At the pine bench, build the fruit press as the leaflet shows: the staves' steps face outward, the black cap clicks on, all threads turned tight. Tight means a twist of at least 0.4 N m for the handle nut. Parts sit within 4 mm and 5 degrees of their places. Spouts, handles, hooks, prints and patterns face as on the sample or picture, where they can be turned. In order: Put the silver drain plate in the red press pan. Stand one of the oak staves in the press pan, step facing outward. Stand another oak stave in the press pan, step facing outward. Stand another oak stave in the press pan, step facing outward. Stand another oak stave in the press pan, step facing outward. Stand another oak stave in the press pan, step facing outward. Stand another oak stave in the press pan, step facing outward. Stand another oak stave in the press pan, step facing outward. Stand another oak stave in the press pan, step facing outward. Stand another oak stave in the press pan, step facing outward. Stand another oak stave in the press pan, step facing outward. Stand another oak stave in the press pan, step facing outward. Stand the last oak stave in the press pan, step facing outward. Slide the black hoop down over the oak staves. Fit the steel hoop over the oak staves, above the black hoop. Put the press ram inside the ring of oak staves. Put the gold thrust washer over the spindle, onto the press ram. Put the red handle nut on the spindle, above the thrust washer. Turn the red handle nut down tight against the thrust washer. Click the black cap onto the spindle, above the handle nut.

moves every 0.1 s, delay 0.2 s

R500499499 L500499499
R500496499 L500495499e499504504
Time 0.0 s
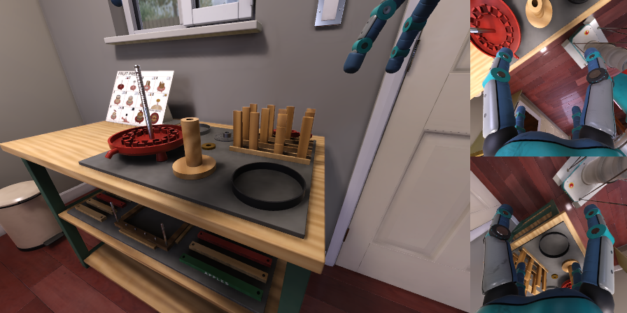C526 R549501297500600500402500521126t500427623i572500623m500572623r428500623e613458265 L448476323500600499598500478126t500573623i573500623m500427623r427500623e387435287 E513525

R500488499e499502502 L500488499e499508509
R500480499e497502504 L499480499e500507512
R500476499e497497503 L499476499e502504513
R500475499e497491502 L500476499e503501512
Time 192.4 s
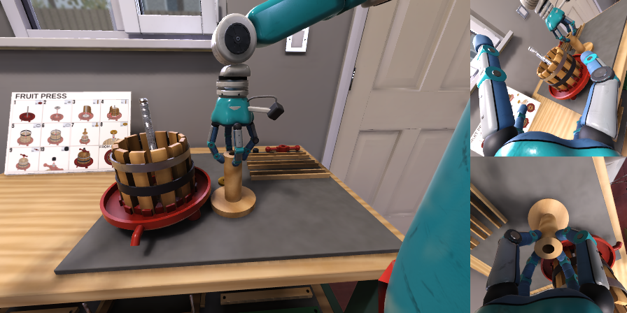C525 R500543337500600500404500473032t500477622i522500622m500523623r477500623e566459346 L431523289559513580579508440120t500567623i593500612m500434623r407500612e396525175 E454524

R507461499
R503450499
R501441499
R500435499499499500500
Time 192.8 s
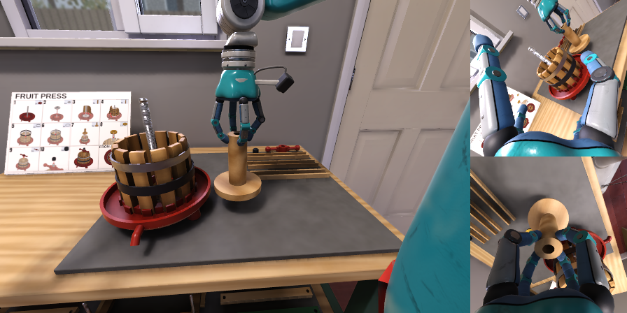C525 R502529337500600500404500474032t500477622i522500622m500523623r477500622e571453343 L431523289559513580579508440120t500567623i593500612m500434623r407500612e396525176 E454524

R498433499
R490435498e490479494
R478439497e476477496
R463448497
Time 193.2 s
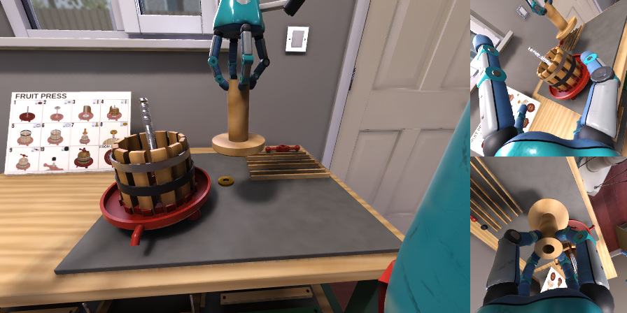C525 R502502337500600500404500473032t500477622i522500622m500523623r477500622e575445340 L431523290559513580579508440120t500567623i593500612m500434623r407500612e396525176 E454524

R451458497
R444466497
R441471497
R440478497e438490486
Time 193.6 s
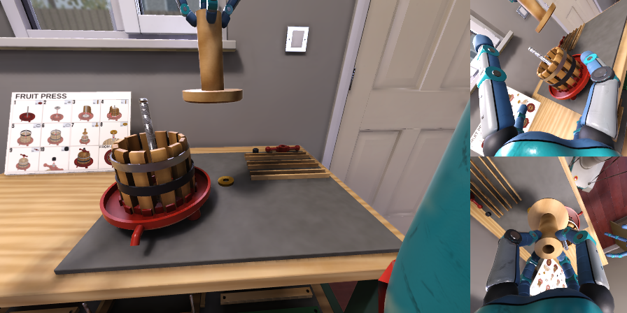C525 R487480337500600500404500473032t500477622i522500622m500523623r477500622e559436338 L431523289559513580579508440120t500567623i593500612m500434623r407500612e396525175 E454524

R444488497e443495483
R466507498e467504492
R489524500e492511503
R501519502e502508506
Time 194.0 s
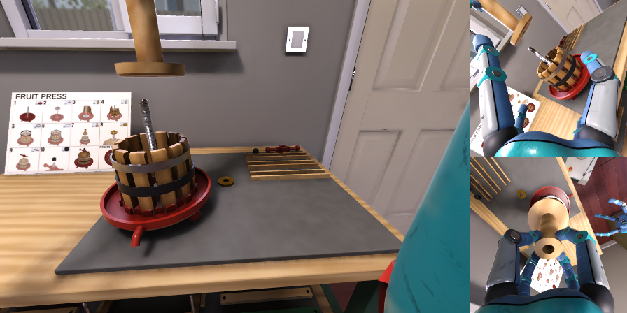C525 R461471336501600499404500473032t500477622i522500622m500523623r477500622e532433333 L431524290559513580579508440120t500567623i593500612m500434623r407500612e396525175 E454524

R502506500e502503503
Re501499500
hold
hold
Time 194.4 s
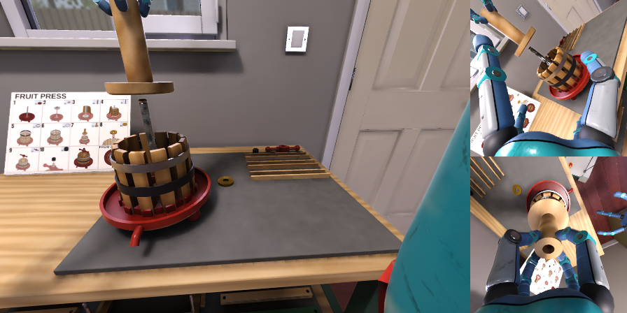C525 R458479336500600500404500473032t500477622i522500622m500523623r477500622e530436334 L431523289559513580579508440120t500567623i593500612m500434623r407500612e396525175 E454524

hold
hold
R501497499
R501497499
hold
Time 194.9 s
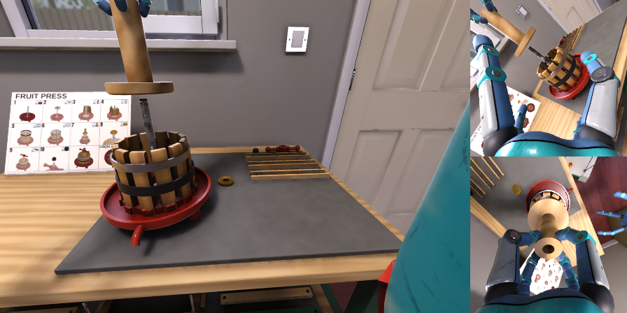C525 R458479336500600500404500473032t500477622i522500622m500523623r477500622e530435334 L431523289559513580579508440120t500567623i593500612m500434623r407500612e396525176 E454524

hold
R499502500
R498506502500500501500
R499508502
R501509501
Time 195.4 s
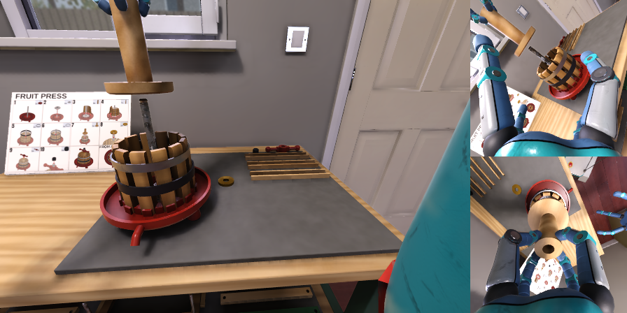C525 R458479336500600500404500473032t500477622i522500622m500523623r477500622e530436334 L431523289559513580579508440120t500567623i593500612m500434623r407500612e396525176 E454524

R501513499
R501517499
R500524500
R501530500
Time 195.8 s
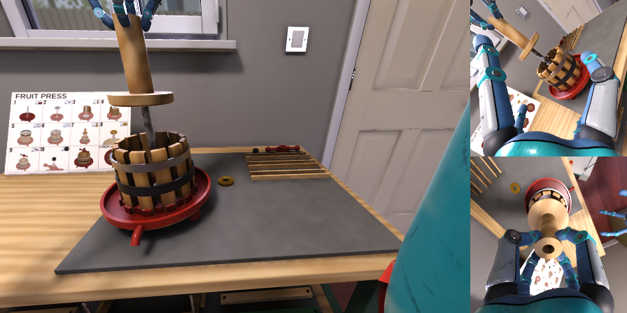C525 R457484336499600500404499473032t500477622i522500622m500523623r477500622e530438335 L431523289559513580579508440120t500567623i593500612m500434623r407500612e396525175 E454524

R501530499
R501526500e501509504
R500520499e500505502
R500516499
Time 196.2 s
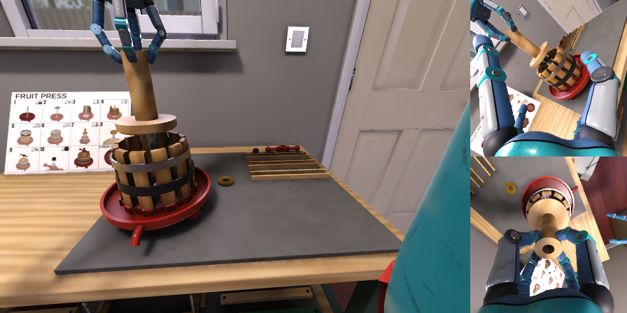C525 R457497336499600500404499473032t500477622i522500622m500523623r477500622e531444338 L431523289559513580579508440120t500567623i593500612m500434623r407500612e396525175 E454524

R501521500
R501529500
R501532500
R501532500
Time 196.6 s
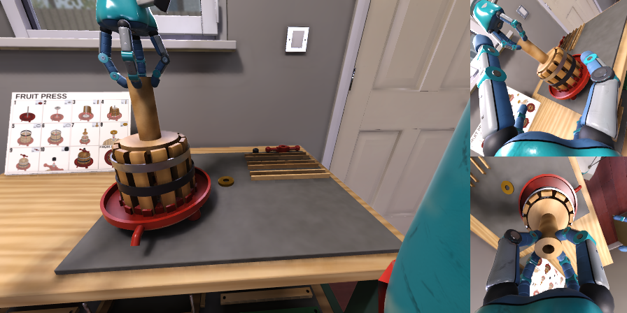C525 R457507337499600500404499473032t500477622i522500622m500523623r477500622e530447339 L431523289559513580579508440120t500567623i593500612m500434623r407500612e396525176 E454524

R501532500
R501530501e497511502
R501522501e497508501
R501512500
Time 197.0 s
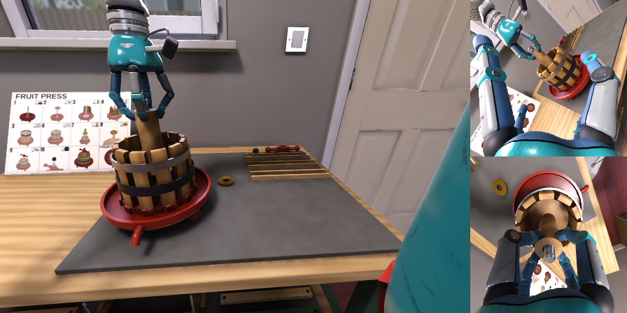C525 R457522336499600499404499473032t500478622i522500622m500523623r477500622e529454342 L431523289559513580579508440120t500567623i593500612m500434623r407500612e396525176 E454524

R501505500
hold
hold
Rt500519490i472501484m500470483r529501483
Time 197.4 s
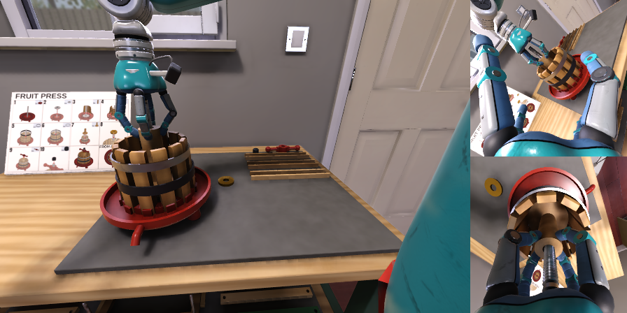C525 R457529336499600499404499473032t500478622i522500622m500523623r477500622e528457342 L431523289559513580579508440120t500567623i593500612m500434623r407500612e396525175 E454524

Rt500507497i489500496m500489496r511500496
R501498501501500500500t500499500i501500500m500501500r499500500
Rt500498500i502500500m500502500r498500500
R501499500t500497500i502500500m500503500r497500500
Rt500496500i503500500m500503500r496500500
Rt500491500i509500500m500510499r491500500
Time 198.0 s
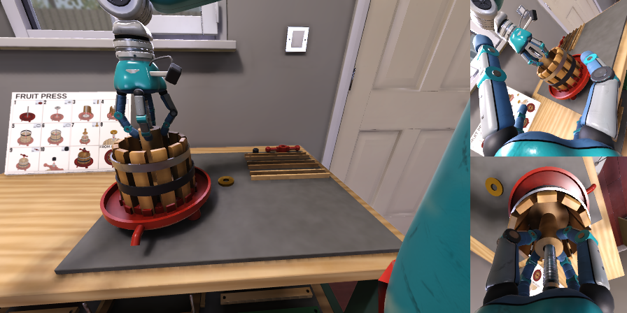C525 R458529337499600500404499473037t500475622i525500623m500525623r475500623e528457342 L431523290559513580579508440120t500567623i593500612m500434623r407500612e396525176 E454524

Rt500493501i510500500m500508500
Rt500495501i507500500
Rt500498501i503500500
R500496499m500501500
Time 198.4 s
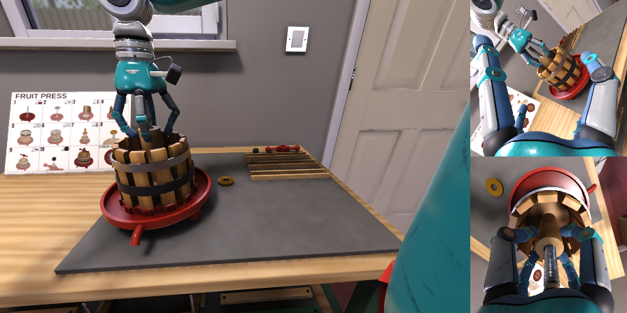C525 R458529337499600500404499473052t500467623i533500623m500533623r468500623e528457342 L431523289559513580579508440120t500567623i593500612m500434623r407500612e396525175 E454524

R500486499t500499500
R501474499
R501468499
R501467499
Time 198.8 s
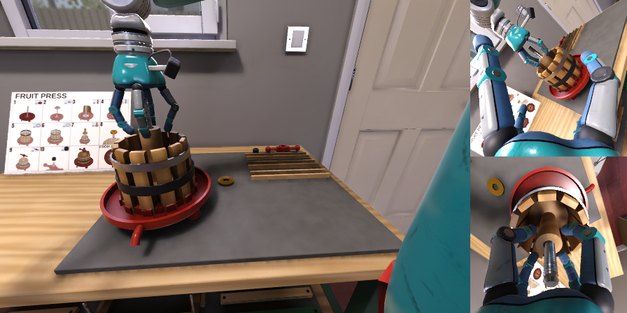C525 R457525337499600500404499473055t500466623i535500623m500534623r466500623e529456342 L431523289559513580579508440120t500567623i593500612m500434623r407500612e396525175 E454524

R501466499
R503469500
R510478506500502500500e511488499
R521490513499504500500
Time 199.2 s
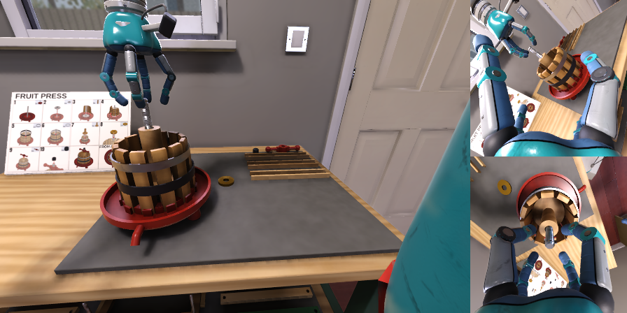C525 R458511337499600500404499473055t500466623i535500623m500534623r466500623e530450340 L431523289559513580579508440120t500567623i593500612m500434623r407500612e396525175 E454524

R533508521500506500500
R542525527500509500500
R545533529500509500500
R545535529500509499500e538512507
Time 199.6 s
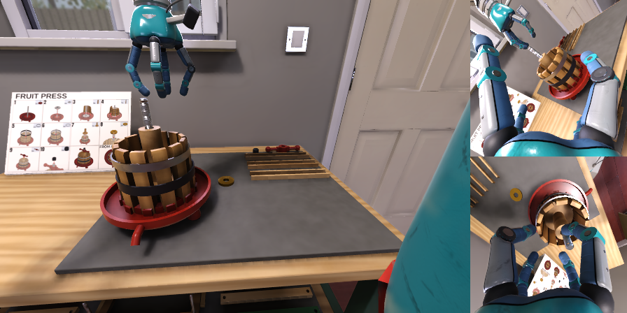C525 R468511344499600500402499480055t500466623i535500623m500534623r466500623e539448342 L431523289559513580579508440120t500567623i593500612m500434623r407500612e396525176 E454524

R542537526500509499500e533511504
R537542523500509500500
R528550518500506500500
R518556513
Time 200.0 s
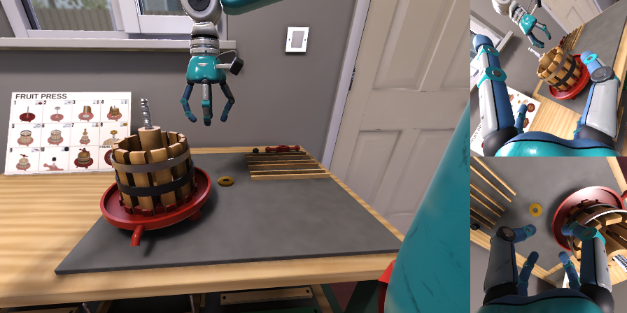C525 R487528356500600500400500494055t500466623i535500623m500534623r466500623e555453345 L431523289559513580579508440120t500567623i593500612m500434623r407500612e396525176 E454524

R509559506501501499500
R503556502e486524504
R500548500500501500500
R500535500
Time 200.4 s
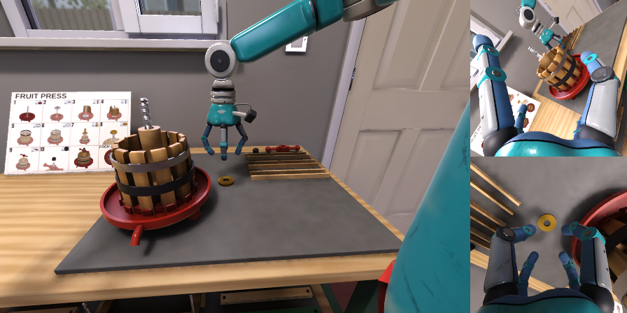C525 R494553360500600500400500498055t500466623i535500623m500534623r466500623e558464347 L431523289559513580579508440120t500567623i593500612m500434623r407500612e396525175 E454524

R501519499
hold
R500498499
hold
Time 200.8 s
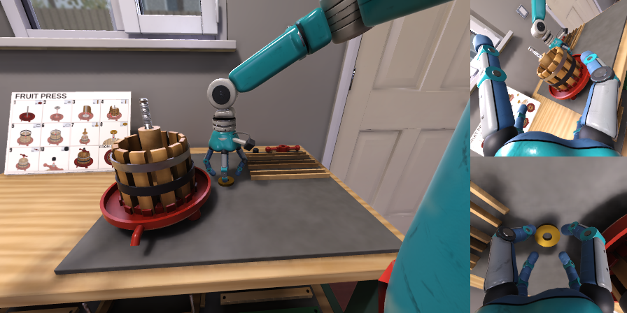C525 R494566360500600500400500499055t500466623i535500623m500534623r466500623e554472348 L431523289559513580579508440120t500567623i593500612m500434623r407500612e396525175 E454524

hold
hold
R501506500
R502513500
R502514500
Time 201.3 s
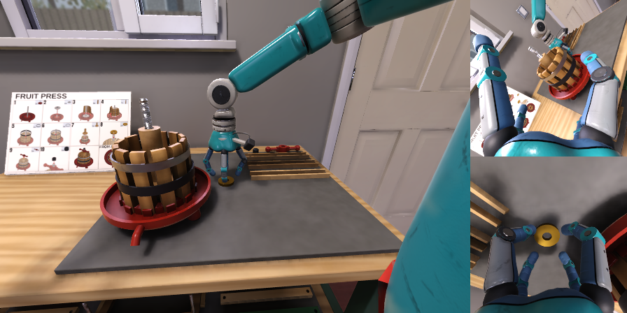C525 R494566361500600500400500499055t500466623i535500623m500534623r466500623e554472348 L431523289559513580579508440120t500567623i593500612m500434623r407500612e396525176 E454524

R501510500
R501505499
hold
R501500500
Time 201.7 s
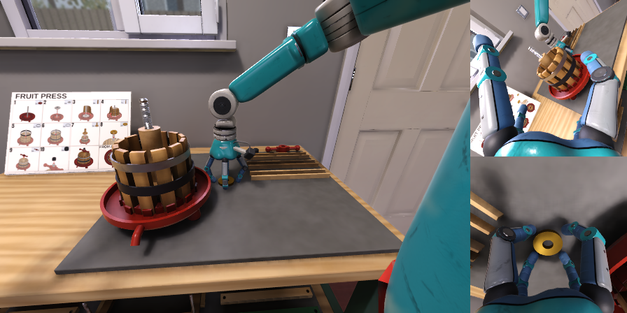C525 R494572360500600499400500499055t500466623i535500623m500534623r466500623e553476348 L431523289559513580579508440120t500567623i593500612m500434623r407500612e396525175 E454524

hold
Rt500504500i496500500m500496500r503500500
Rt500505500i495500500m500495500r504500500
Rt500505500
Rt500505500i495500500m500495500r504500500
Rt500505500i495500500m500495500r504500500
